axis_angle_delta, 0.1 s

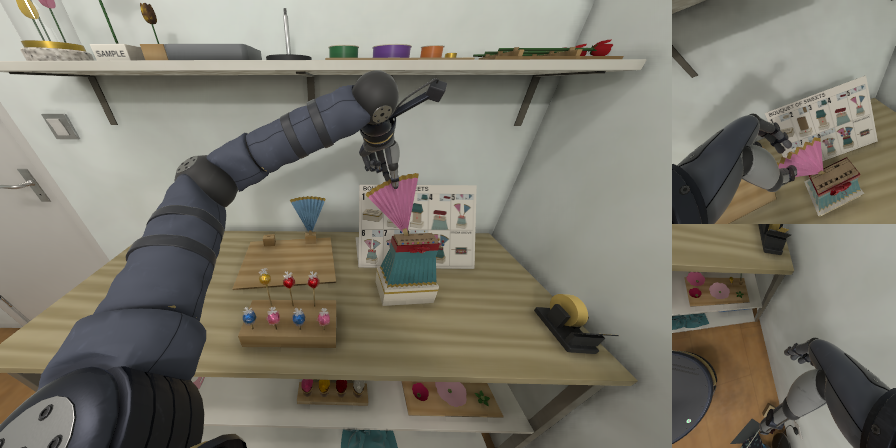R 331 -380 166, -41 11 -91, 88 -24 -42, 96, tips 15 -12 123, 21 106 124, 4 106 125, -13 107 122, -28 104 102. L 627 227 379, 24 -25 -94, -80 -60 -4, 26, tips 15 -26 124, 24 -67 125, 6 -67 126, -10 -40 66, -21 -39 60. Base. Head 34 32. Camera 125 50 569, 70 48 -52, 56 -83 0

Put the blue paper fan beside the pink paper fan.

right position: 0.0 0.0 0.0; thumb: 0.0 0.0 0.0
left position: -0.6 1.8 2.3; gripper: 2.6; thumb: 0.0 0.0 0.0; index: 0.0 0.0 0.0; middle: 0.0 0.0 0.0; ring: 0.0 0.0 -0.1; little: 0.0 0.0 0.0
base: 0.0 0.0 0.0
head: -0.1 0.0
